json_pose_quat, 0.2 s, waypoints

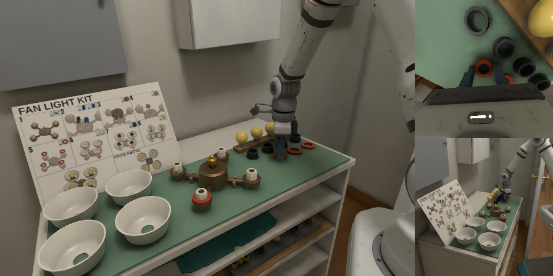R 390 -321 28, 0 0 -100, 27 -96 0, 43. Base. Camera 216 378 429, 49 -76 -43, -85 -52 -7
{"arm": {"position": [0.390, -0.321, 0.028], "rotation": [0.001, -0.991, -0.134, -0.002], "gripper": 0.043}, "base": [0.000, 0.000, 0.000]}

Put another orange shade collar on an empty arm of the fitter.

{"arm": {"position": [0.393, -0.298, 0.057], "rotation": [0.001, -0.991, -0.134, -0.003], "gripper": 0.042}}
